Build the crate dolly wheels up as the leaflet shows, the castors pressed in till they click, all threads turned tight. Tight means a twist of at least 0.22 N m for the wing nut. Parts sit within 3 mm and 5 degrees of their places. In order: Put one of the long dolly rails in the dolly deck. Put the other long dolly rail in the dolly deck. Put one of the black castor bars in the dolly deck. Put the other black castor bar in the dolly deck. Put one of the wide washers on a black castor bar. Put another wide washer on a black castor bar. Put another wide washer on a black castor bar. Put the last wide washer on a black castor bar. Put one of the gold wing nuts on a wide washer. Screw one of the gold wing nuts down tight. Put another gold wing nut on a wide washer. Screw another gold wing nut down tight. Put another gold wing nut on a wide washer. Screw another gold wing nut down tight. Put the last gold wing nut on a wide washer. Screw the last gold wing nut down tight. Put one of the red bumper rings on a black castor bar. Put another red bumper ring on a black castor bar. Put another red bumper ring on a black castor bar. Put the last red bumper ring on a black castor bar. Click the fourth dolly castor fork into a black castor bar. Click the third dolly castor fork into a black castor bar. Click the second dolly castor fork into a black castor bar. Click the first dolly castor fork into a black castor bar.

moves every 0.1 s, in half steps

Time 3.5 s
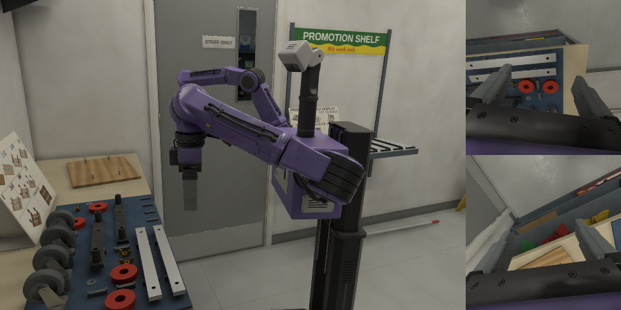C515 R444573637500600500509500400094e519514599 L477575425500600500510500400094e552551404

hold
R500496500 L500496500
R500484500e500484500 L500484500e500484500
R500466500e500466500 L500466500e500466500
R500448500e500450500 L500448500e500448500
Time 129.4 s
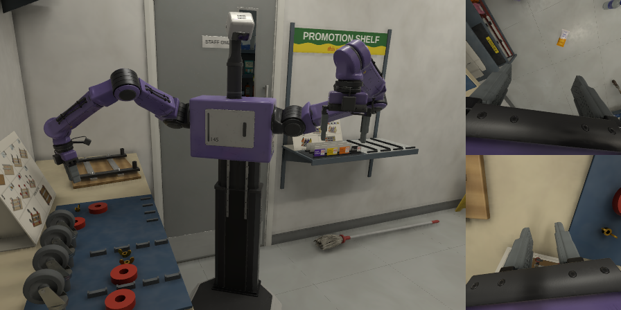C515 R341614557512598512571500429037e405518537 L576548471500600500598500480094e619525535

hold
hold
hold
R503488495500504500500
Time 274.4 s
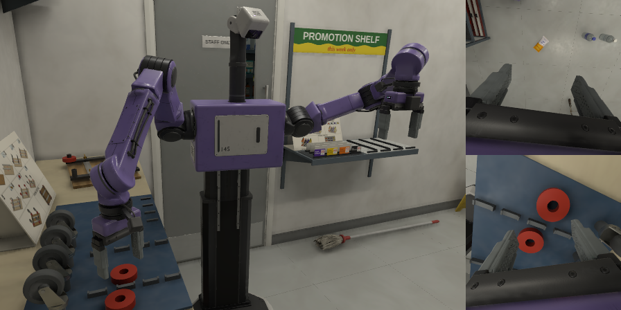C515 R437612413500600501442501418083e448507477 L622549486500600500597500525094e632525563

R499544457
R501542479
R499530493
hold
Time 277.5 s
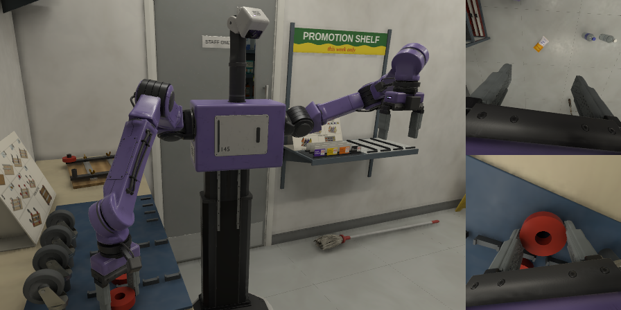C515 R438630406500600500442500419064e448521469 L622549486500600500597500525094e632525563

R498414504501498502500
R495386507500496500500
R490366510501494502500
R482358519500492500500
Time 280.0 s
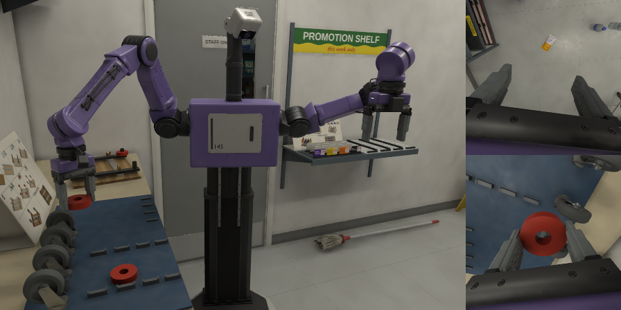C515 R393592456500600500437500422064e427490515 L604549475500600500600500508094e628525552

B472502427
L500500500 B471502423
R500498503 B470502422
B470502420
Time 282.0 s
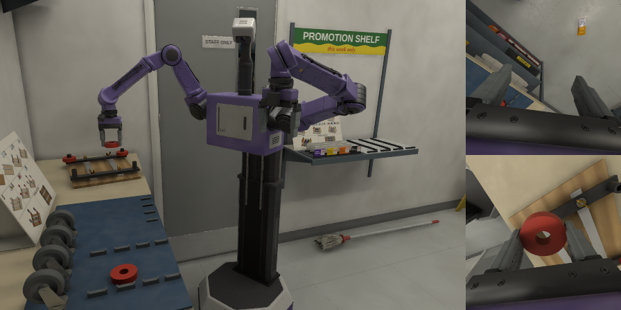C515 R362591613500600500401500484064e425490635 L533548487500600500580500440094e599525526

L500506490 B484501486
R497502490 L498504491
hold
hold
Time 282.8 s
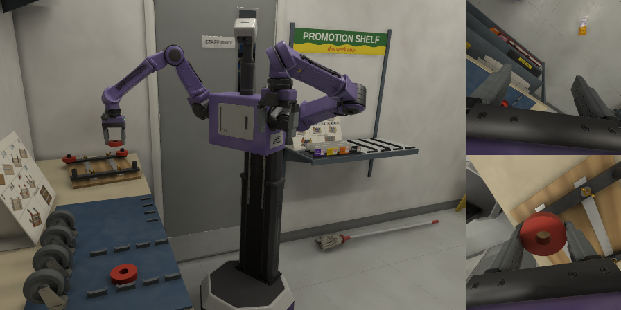C515 R363591616500600500401500485064e428490640 L533548488500600500579500439094e599525528

hold
hold
L501500502
hold
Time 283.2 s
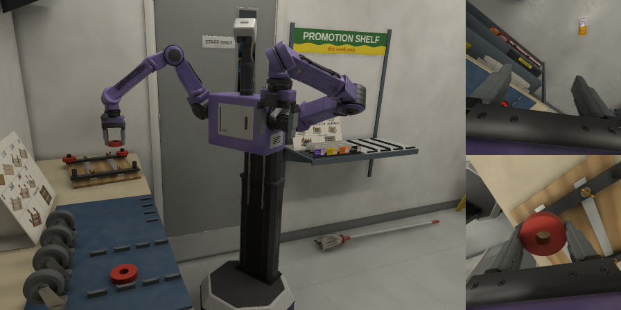C515 R363592616500600501401500485064e428490640 L532549488500600500579500439094e599525528

hold
hold
R506496511
R514492524500498500500
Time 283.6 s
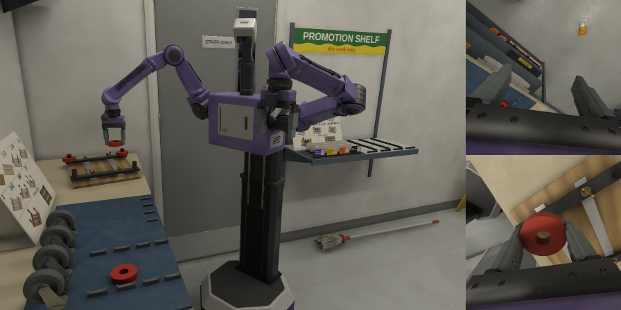C515 R363591616500600501401500485064e428490640 L532549488500600500579500439094e599525528

R527490550500496500500
R539492571500494500500
R549500589500492500500e540474540
R554512598502490499500e543478522
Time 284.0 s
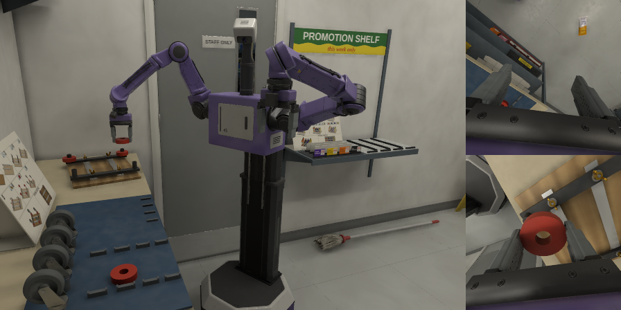C515 R369591627500600500402500482064e433486646 L532549488500600500579500439094e599525528

R550538591502488499500e529488497
R542560574502488499500e505502481
R529578551502490499500e478512479
R516584533502492499500
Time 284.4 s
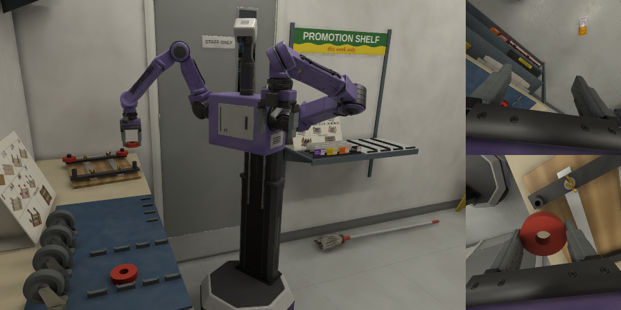C515 R375600638500600501403500475064e435485645 L532549488500600500579500439094e599525528

R508574517
R503556507
R503534503
hold
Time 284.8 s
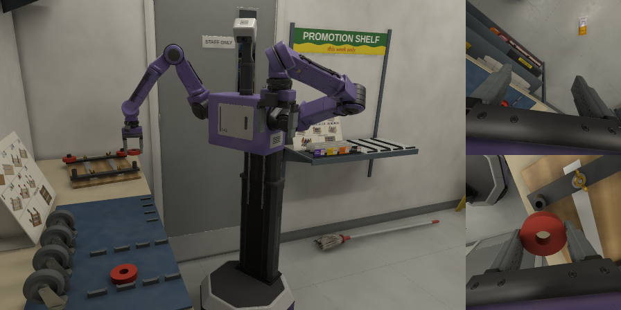C515 R376609640501600501403501474064e429488644 L532549488500600500579500439094e599525528

hold
hold
hold
R501502489
R507508477
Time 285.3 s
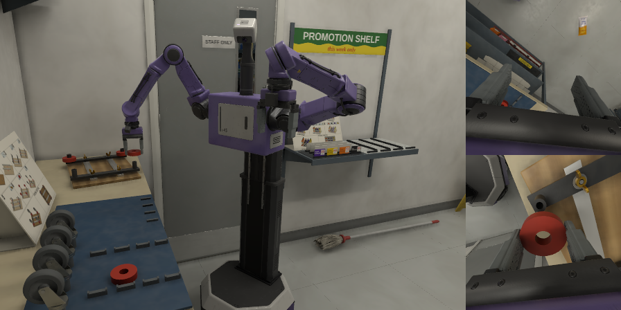C515 R376609639501600501403501474064e428489644 L532549488500600500579500439094e599525528

R510516461
R514522453498500501500
R510528458
R506530472
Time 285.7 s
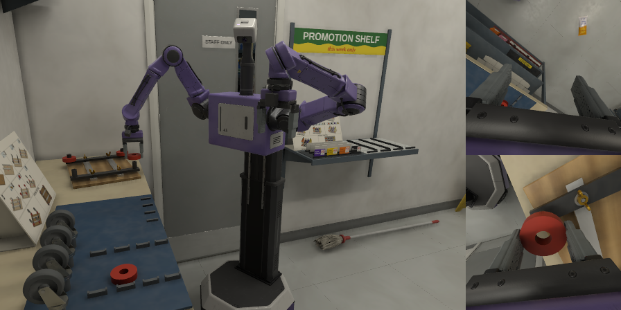C515 R378613633500600501403500474064e428490640 L532549488500600500579500439094e599525528

R504526486
R501522494
R502518499
R500516500
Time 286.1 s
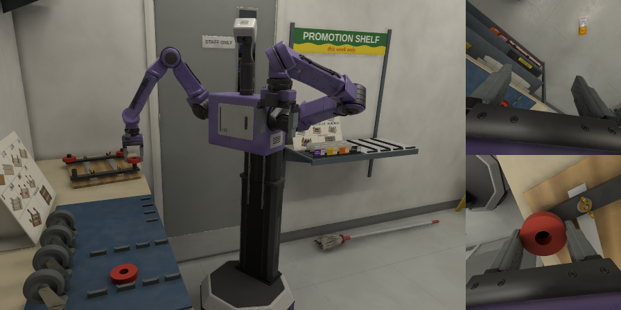C515 R378617632500600500403500474064e425492638 L532549488500600500579500439094e599525528

R500510500
hold
hold
hold
R501512502
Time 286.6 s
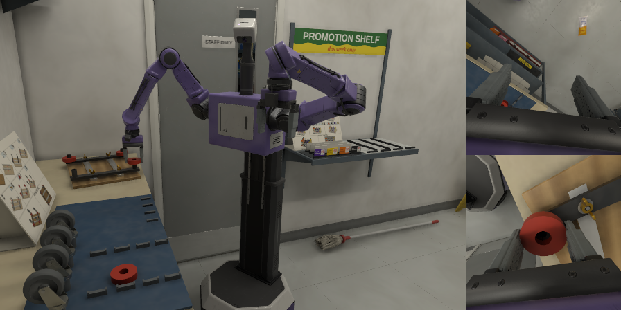C515 R378618632500600500403500474064e424493638 L532549488500600500579500439094e599525528

R501524502
R501536502
R500538500
R500530500
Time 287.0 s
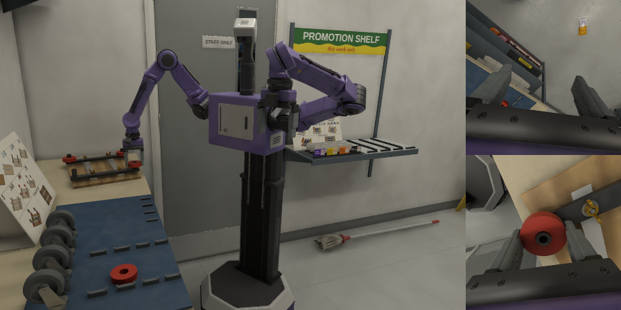C515 R378622632500600500403500474064e421495638 L532549488500600500579500439094e599525528

R500520500
hold
R500504500500500500516
hold
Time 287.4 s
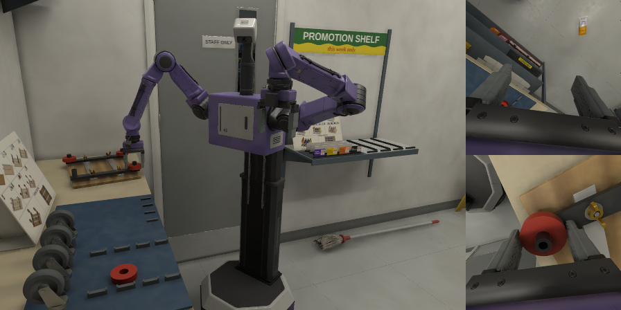C515 R378625632500600500403500474069e419497637 L532549488500600500579500439094e599525528

hold
hold
R500498500
R500484500
R500466497
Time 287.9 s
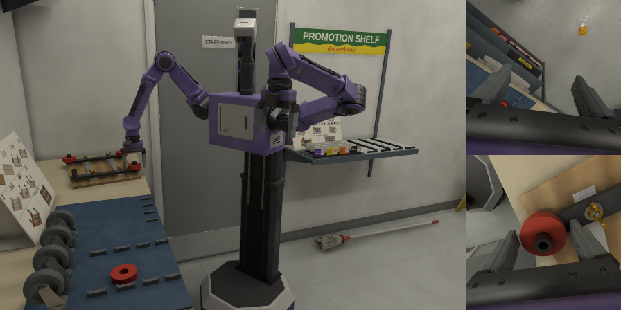C515 R378624632500600500403500474080e419496637 L532549488500600500579500439094e599525528

R502450483
R504440461
R507442423
R508450388500502500503
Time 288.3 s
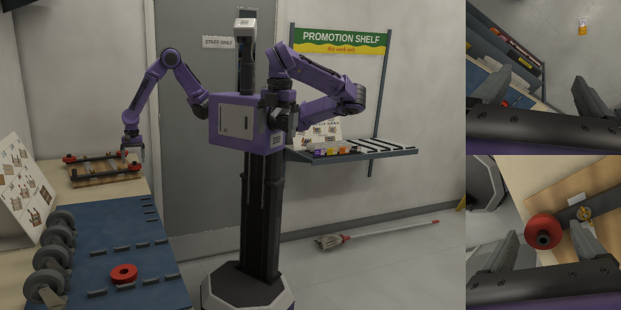C515 R379616627500600500403500474080e426492635 L532549488500600500579500439094e599525528

R511464360
R512476343
R515486334500502500500
R514492329
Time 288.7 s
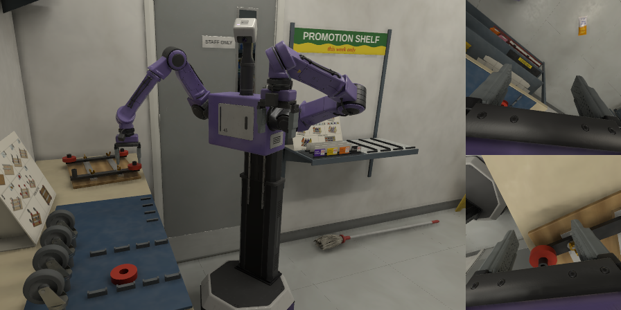C515 R380611604500600501403500475083e433494624 L532549488500600500579500439094e599525528

R515498328
R515500328499502498500
R515504328
R514508329497502500500
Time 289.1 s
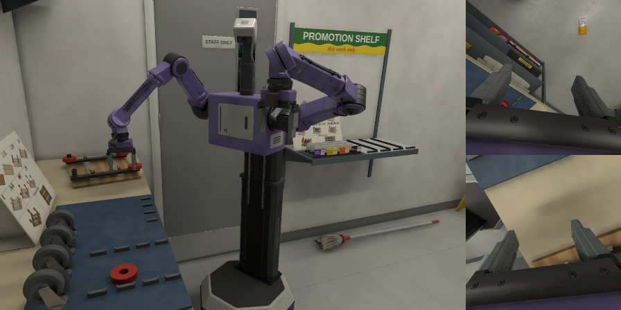C515 R383611576500600501403500476083e437502611 L532549488500600500579500439094e599525528

R513514335
R512520343
R511528370498502501500
R506536400
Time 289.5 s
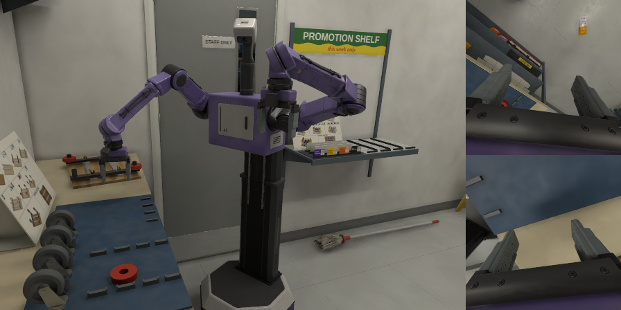C515 R384613554500600501403500477083e436514601 L532549488500600500579500439094e599525528

R504542438
R499540467
R498528488
hold
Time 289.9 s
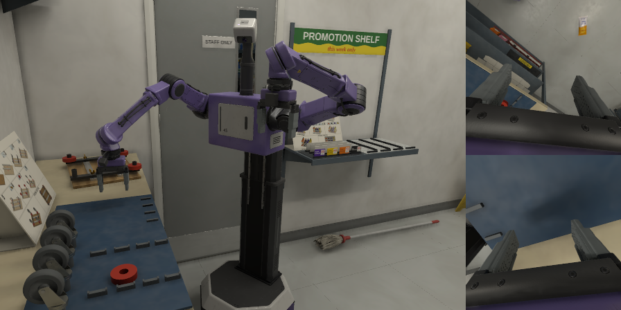C515 R385619544500600501403500477083e434523597 L532549488500600500579500439094e599525528

R498506501
R498502501
hold
hold
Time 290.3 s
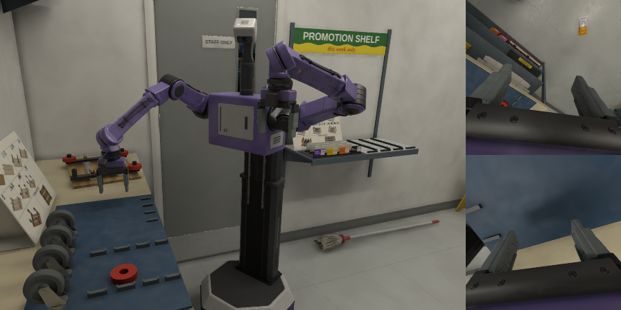C515 R385620544500600500403500477083e434523597 L532549488500600500579500439094e599525528

B503500503
B510500513
B521500526
R502502493 B533501537
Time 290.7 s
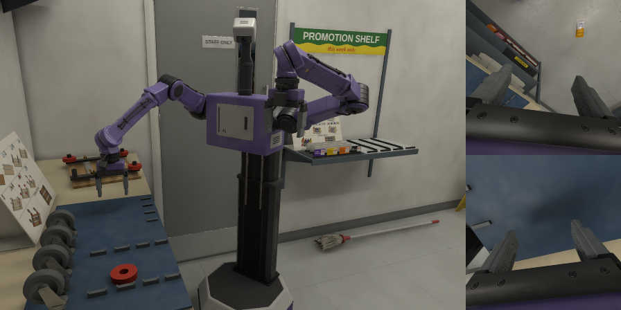C515 R389619531500600500404499471083e434523589 L539548486500600500583500445094e602525529

L501506489 B542501545
L498504491 B550502555
R499502496 L500502497 B555502563
B558502569
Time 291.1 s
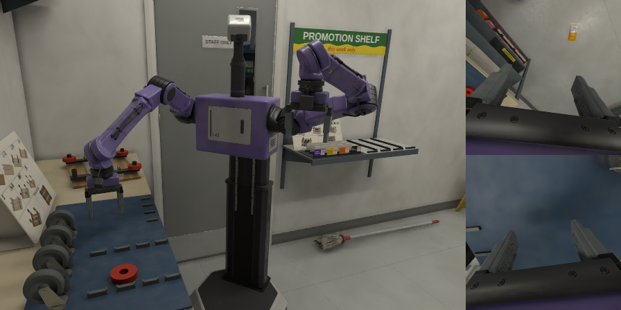C515 R398620489500600500411500454083e432523558 L554549472500600500592500460094e609525527

B557502571
R504500499 B555503571
B551502567
B545502558
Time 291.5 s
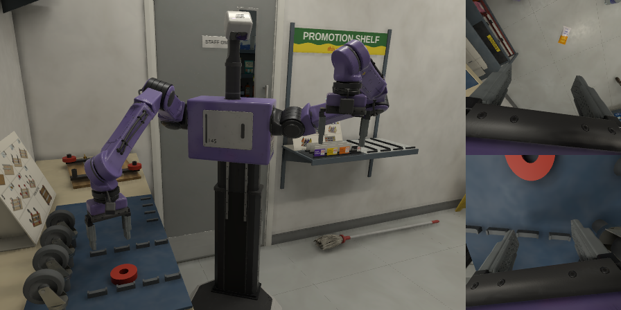C515 R418620448499600500422500437083e438523521 L575549462500600500598500480094e617525528

B536501546
R498496504 B526500534
R497496505 L498496507 B515500519
R495496507
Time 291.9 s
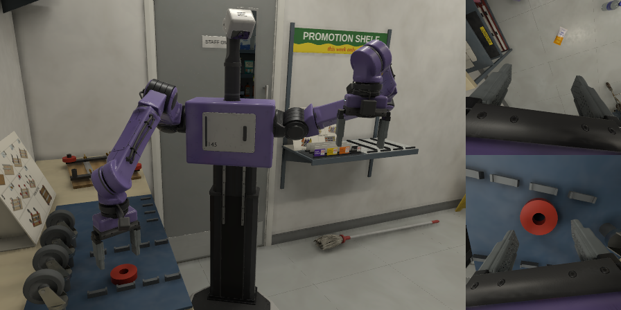C515 R429620431499600501428500431083e443523504 L584549459500600501599500488094e621525528

R495496507 L494496505
hold
hold
hold
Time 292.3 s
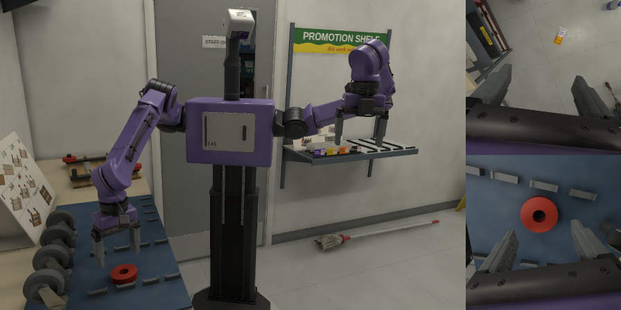C515 R428620433500600500428500431083e443523504 L583549460500600500599500488094e620525528

hold
hold
L500498503
hold
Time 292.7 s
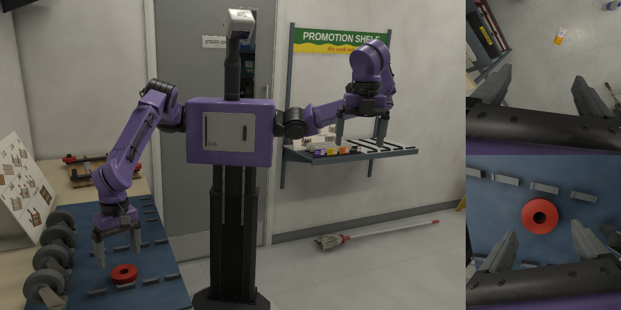C515 R429620432500600500428500431083e444523503 L583549460500600500599500488094e621525528

hold
hold
R507510497
R513520494
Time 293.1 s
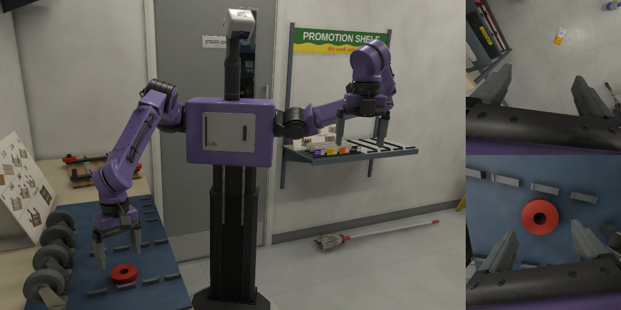C515 R429621432499600500428500431083e444523503 L584549460500600500599500488094e621525528

R516536495500498500500
R515548493
R509552495
R505550496
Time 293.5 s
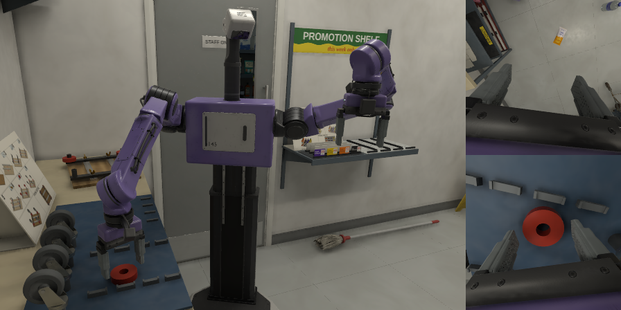C515 R431628431499600500429500430083e444528502 L584549460500600500599500488094e621525528

R502538499
R500528500
hold
R500508500
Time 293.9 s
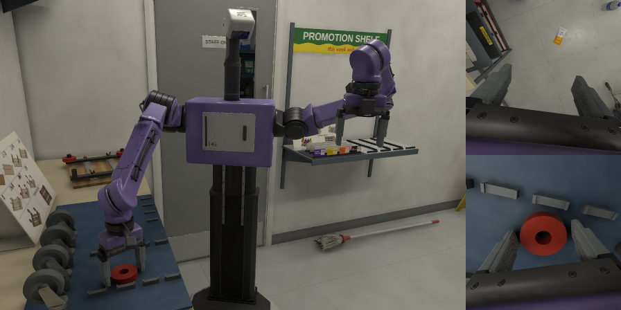C515 R432632431499600500429500430083e444532500 L584549460500600500599500488094e621525528

hold
R500502500500500500460
R498500501500500500460
R500500500500500500460
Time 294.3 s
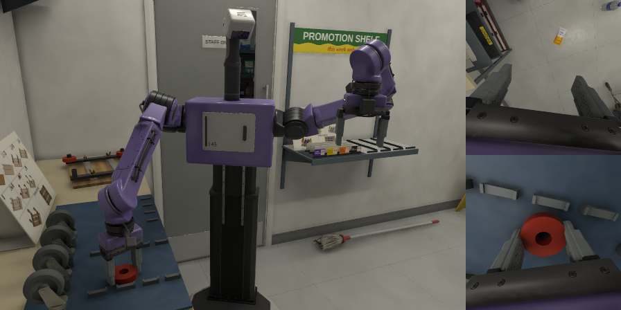C515 R432632431499600500429500430061e444532500 L584549460500600500599500488094e621525528

R498500501500500500490
R500500500500500500490
R500500500500500500490
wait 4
R500484500
R498466501
R495440507
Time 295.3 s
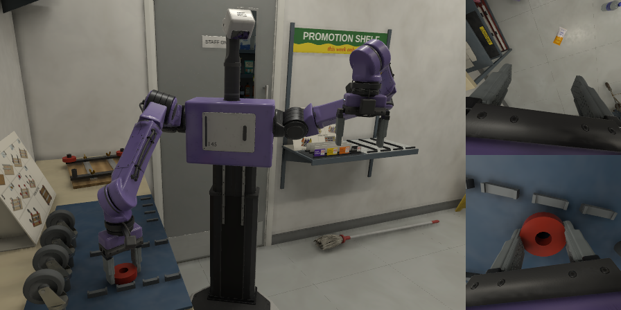C515 R431632431499600500429500430061e444531501 L584549460500600500599500488094e621525528

R488422517501500502500
R475414533
R462414549
R445420565
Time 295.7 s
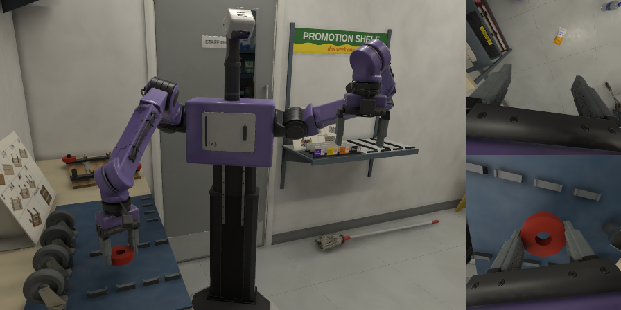C515 R428618435499600500429499430061e444520505 L584549460500600500599500488094e621525528

R432426581
R415434599
R407442614
R400452624
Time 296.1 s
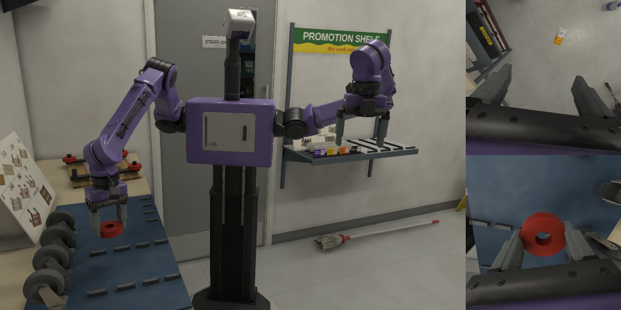C515 R416607448499600500429499430061e441505514 L584549460500600500599500488094e621525528

R397460630
R393468632
R395474634
R396480635
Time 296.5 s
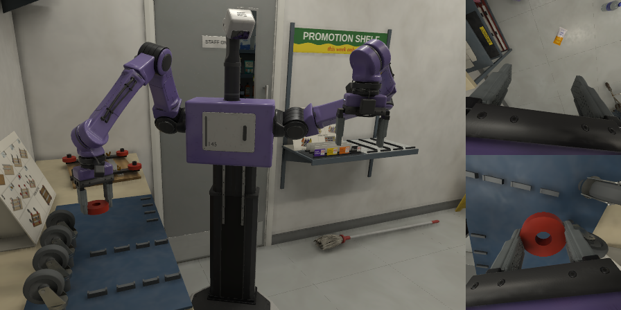C515 R400601469499600500429499430061e435494525 L584549460500600500599500488094e621525528

R397484637
R397488640
R397492640
R400494640
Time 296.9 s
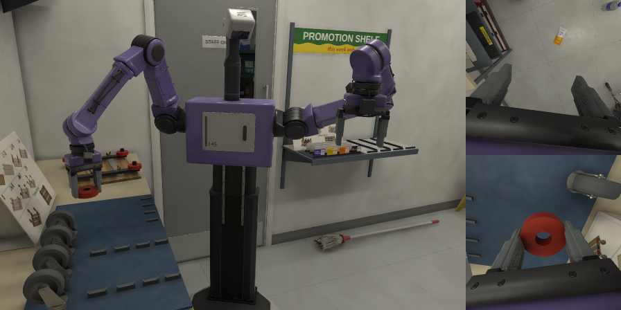C515 R386599487499600500429499430061e427488536 L584549460500600500599500488094e621525528

R401496642
R402498643e459488551
R404500645e473496527
R405502646e481504502
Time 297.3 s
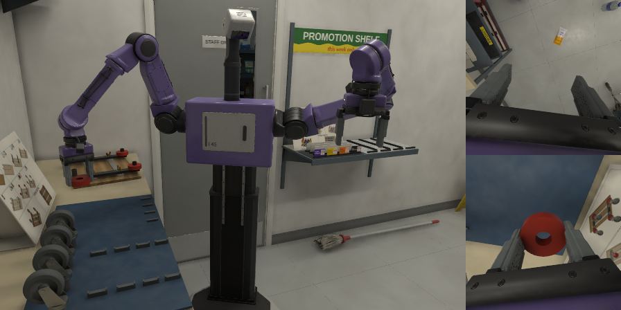C515 R368599512499600500429499430061e420485545 L584549460500600500599500488094e621525528

R408500647e482510484
R408500647501498502500e473516476
R409500648e460522479
R410500650e445524493
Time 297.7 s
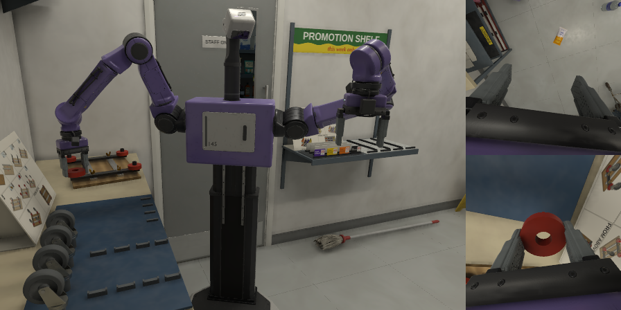C515 R354599535500600500429500430061e415487543 L584549460500600500599500488094e621525528

R411500651e434526502
R413502653e425530512
R414504654e419534517
R414504654e413540526
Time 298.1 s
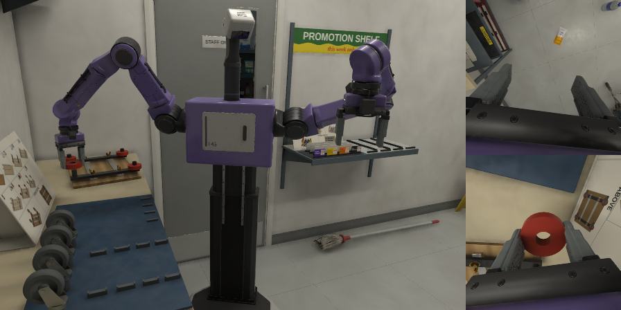C515 R340599558500600499429499429061e404491544 L584549460500600500599500488094e621525528

R417506655e411544533
R418508656e408554533
R419512655e407562541
R423514650e410570542
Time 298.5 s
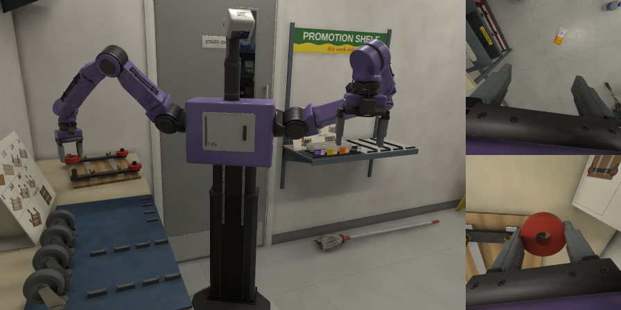C515 R327601582500600499429499429061e390499550 L584549460500600500599500488094e621525528

R428518637e417574544
R442524616e429572537
R455528590e445562534
R472532558
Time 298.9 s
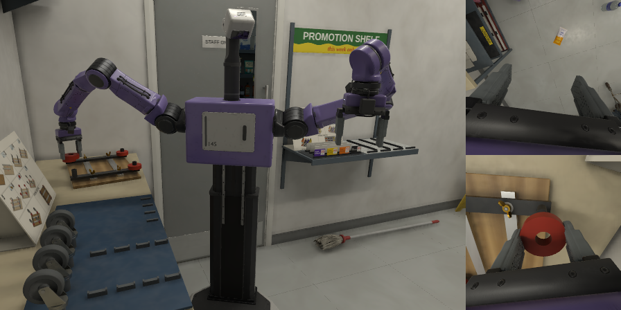C515 R318604599500600500429499429061e378510557 L583549460500600500599500488094e621525528

R484532531
R493524513
hold
hold
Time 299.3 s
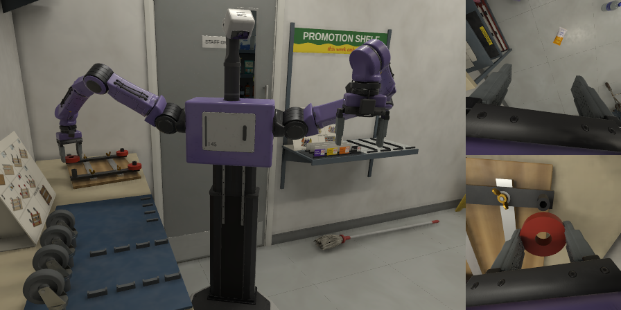C515 R315608604499600500429499429061e375514559 L584549460500600500599500488094e621525528

hold
hold
R508502491
R515508480
R524516466
